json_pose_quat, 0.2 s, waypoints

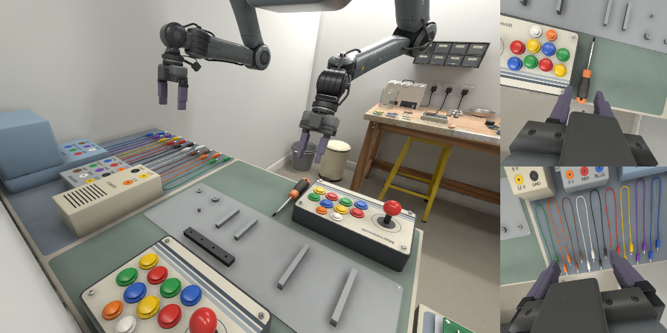R 275 -290 205, 17 0 -99, 0 -100 0, 94. L 173 189 119, 39 1 -92, 3 -100 0, 43. Base. Camera 753 401 400, -71 -52 -48, -60 80 4
{"right": {"position": [0.275, -0.290, 0.205], "rotation": [0.000, 0.996, 0.001, 0.085], "gripper": 0.094}, "left": {"position": [0.173, 0.189, 0.119], "rotation": [0.004, -0.979, -0.015, -0.201], "gripper": 0.043}, "base": [0.000, 0.000, 0.000]}

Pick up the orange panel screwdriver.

{"left": {"position": [0.173, 0.179, 0.121], "rotation": [-0.001, -0.982, -0.002, -0.191]}}
